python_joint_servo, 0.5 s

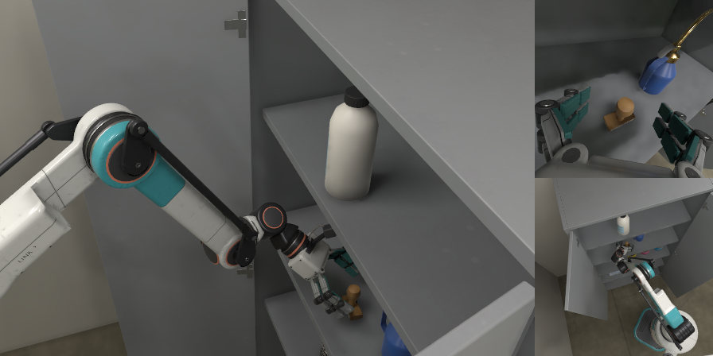R joints 25 66 150 -51 65 71, 660 -496 62, 7 -81 -58, -100 -9 1, 115. Torso joints 470. Camera -158 -683 1050, 70 34 -63, 44 -90 0
arm.servo_j([0.445, 1.149, 2.614, -0.887, 1.140, 1.239])
arm.gripper.move(0.115)
torso.move(0.470)

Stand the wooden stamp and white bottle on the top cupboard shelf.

arm.servo_j([0.448, 1.148, 2.618, -0.885, 1.131, 1.243])
arm.gripper.move(0.028)
